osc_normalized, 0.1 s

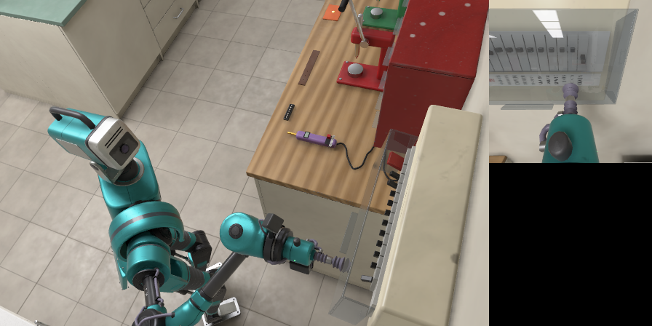R 373 -540 1480, 70 -71 10, -71 -67 23, 40. Camera 236 -724 2150, 8 55 -83, 91 -37 -15

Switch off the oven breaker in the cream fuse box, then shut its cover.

[0.014, -0.011, -0.010, 0.007, 0.008, -0.002, -1.00]
